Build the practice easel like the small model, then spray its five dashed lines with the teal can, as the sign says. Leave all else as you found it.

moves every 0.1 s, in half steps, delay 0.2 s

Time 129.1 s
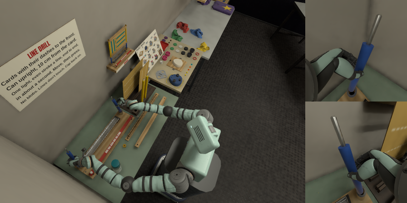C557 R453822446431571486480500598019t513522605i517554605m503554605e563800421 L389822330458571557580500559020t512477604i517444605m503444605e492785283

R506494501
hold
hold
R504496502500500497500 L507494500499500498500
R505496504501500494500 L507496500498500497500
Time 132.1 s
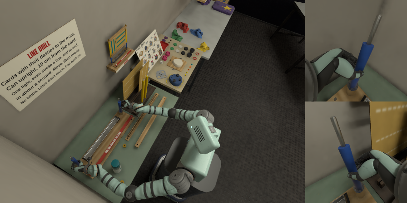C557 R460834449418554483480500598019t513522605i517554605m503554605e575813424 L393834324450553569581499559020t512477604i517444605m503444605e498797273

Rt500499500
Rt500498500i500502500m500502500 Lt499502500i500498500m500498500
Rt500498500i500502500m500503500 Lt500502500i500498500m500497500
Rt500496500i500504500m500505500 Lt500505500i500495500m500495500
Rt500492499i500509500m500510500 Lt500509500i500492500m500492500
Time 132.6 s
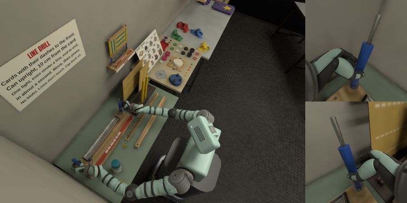C557 R460836449417554483480500598024t513519605i517556605m503556605e575813424 L393836324450553569581500559024t512479604i517442605m503443605e498798274

R504496499 Lt500507500i500494500
Rt500496500 Li500496500
Rt500499500
hold
Ri501501500 L504494499
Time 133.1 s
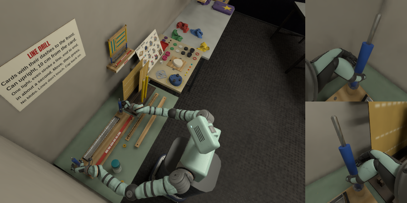C557 R460836449417554483480500598041t513512605i517565605m503566605e575813424 L393836324450553569581500559040t512487604i517434605m503434605e498798274

R519484503 L514482488
R540470509t500503500i500498500m501499501 L525468473t500498500i500501500m501501500
R563466510503496498500i500498500m501500501 L530456467495494493500t501496500i500502500e504480443
R580472510507492493500t501510499i500494499m500498500 L528448471488490486500t500498500i500501500e496464459
R590488510510486486500t500501500i500499500m500499500 L518452487485486481500t500496500i500502500e486462490
R595504510513480481500m500498500 L508460504482484478500t500501500i500501500m500501500
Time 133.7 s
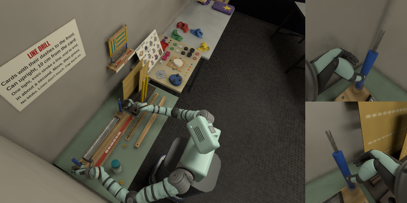C557 R470831450419556483478499598038t513514605i518564605m504566606e583817427 L397829318449556566579499562037t513485604i517435605m504435605e500797265

R595514514516478477500e583494556 L518472522477490477500t500501500
R594514522517476476500 L532476536474496477500
R593512528518476477500 L551486552475506481500
R591512532517476479500 L567498565476516487500
R588512536517476479500 L575506569479522490500
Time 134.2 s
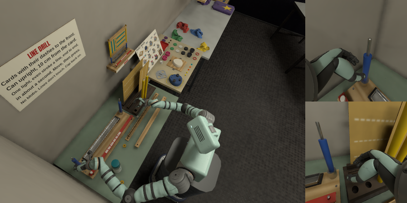C557 R496833455435573478460491591036t513515605i518564605m504564605e606818441 L404822322458577548573497569036t513485604i517436605m504436605e496789267

R585512538518476477500 L578512570481526491500e499506516
R584512539518476477500 L577514568484528491500
R582512540517476479500 L577514568485530493500
R577510541517478479500 L577516568487532495500
R573510542517478479500 L576518567488532496500
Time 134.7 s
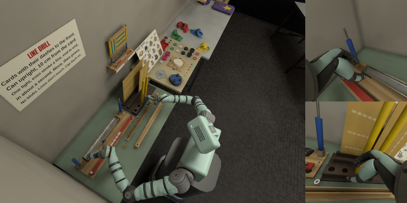C557 R520838465456588480438487577036t513515605i518564605m504564605e627806453 L425826341475588540586502550036t513485604i517436605m504436605e495791271

R565512545518478477500e530432523 L575518569489532495500e501510529
R557512546518478477500 L576518567488532496500e500506532
R542512549517478476500 L576518567488532496500e501510536
R522514553516480474500 L574518568489532495500e501512540
R500520556516482474500 L574518568489532495500e502510545
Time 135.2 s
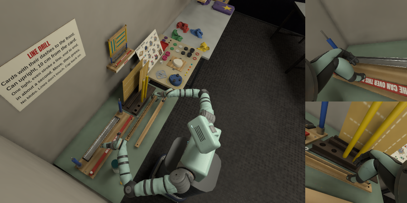C557 R539842478479597489421490560036t513515605i518564605m504564605e639788460 L446831360489593534598504522036t513485604i517436605m504436605e496794278

R481526557517484476500 L574518568488532496500e504508548
R480536541512490482500 L574518568489532498500e505508553
R488540518506496491500 L576520567489532498500
R498528504 L577518568486532498500
L575518569486532500500
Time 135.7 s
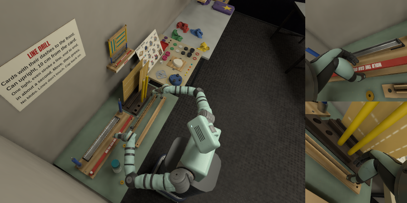C557 R537852492500600499412500548036t513515605i518564605m504564605e627788461 L469839382502597523599501488036t513485604i517436605m504436605e498798293

L571520567486532500500
L565520565484530501500
L549524556483528507500e521492568
L535532546482524510500e522492563
L521538529489516508500e521502544
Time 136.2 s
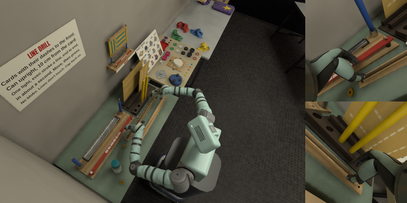C557 R538854492500600500412500548036t513515605i518564605m504564605e626789461 L486844398505600508593499462036t513485604i517436605m504436605e502799309

L511542512495508506500
L506528501
L500508497500502500500
hold
hold
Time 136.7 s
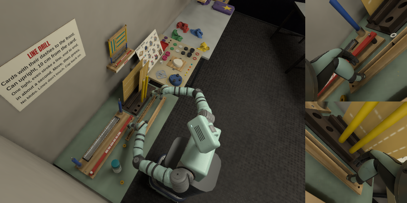C557 R537854492500600500412500548036t513515605i518564605m504564605e626789461 L490854404499600499588500453036t513485604i517436605m504436605e507800318

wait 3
R498496494 L498498494
hold
L499498496
hold
hold
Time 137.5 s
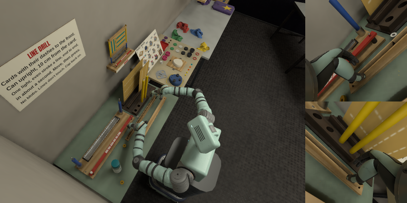C557 R537854492500600500412500548036t513515605i518564605m504564605e626789461 L489854404500600499588500452036t513485604i517436605m504436605e506800318

R500514497 L500512497
R500532497500498500500 L502530499502500499500
R500536497 L502534499
R500530497 L502528499
R503516498 L500516497
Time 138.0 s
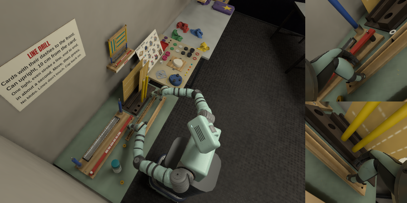C557 R537859492500600500412500547036t513515605i518564605m504564605e625792460 L489859404500600500588500452036t513485604i517436605m504436605e507801318

hold
hold
R500496497t500503500i500497500m500497500 Lt500497500i500502500m500502500
Rt500505500i500495500m500495500 Lt500495500i500504500m500504500
Ri500495500m500495500 Li500504500m500504500
Rt500505500i500495500m500495500 Lt500496500i500504500m500504500
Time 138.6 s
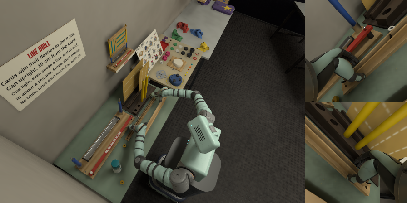C557 R537862492500600500412500547035t513515605i518563605m504563605e624794459 L489862404500600500588500452036t513485604i517437605m504436605e509803319

Rt500504500i500495500m500495500 Lt500496500i500504500m500504500
Rt500505500i500495500m500495500 Lt500496500i500504500m500504500
Rt500505500i500495500m500494500 Lt500496500i500504500m500504500
Rt500505500i500494500m500494500 Lt500496500i500504500m500504500
Rt500503500i500494500m500494500 Lt500496500i500504500m500504500
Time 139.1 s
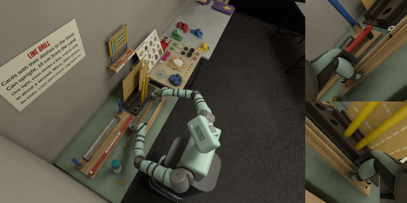C557 R537862492500600500412500547021t513522605i518555605m504556606e624794459 L489862404500600500588500452023t513479605i517443605m504442605e509803319

Rt500501500i500498500m500499500 Lt500501500i500504500m500504500
Rt500509497i500496498m500498498 Li500504500m500504500
Rt501517494i500492496m500496497 Li501500500m500504500
Rt502521492i499488495m500494497 Lm500505500
Rt502519493m500493497 Lt500498500i500501500m499500500
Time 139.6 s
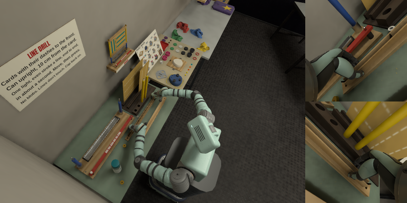C557 R537862492500600500412500547015t513524605i518551606m504552606e624794459 L489862404500600500588500452017t513477605i517448605m504448605e509803319

Lt501490498i500506499m500501499
Lt501482495i499510497m500502498
Lt502479493i499512495m500505497
Lm500506497
Li499513496m500507498
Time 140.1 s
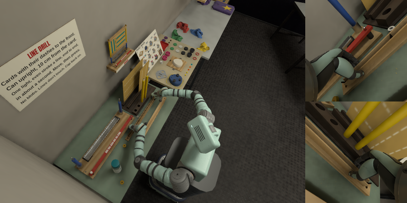C557 R537863492500600500412500547013t513526604i517551605m503552605e624794459 L489862404500600500588500452014t513476605i518450605m504449605e509803319

Li500512496
hold
R500490497 L500492497m500507497
R500470497 L500470497
R499444496 L499446496
R495424486 L496426488e476472487
R490414475500502500500 L488416476e468466479
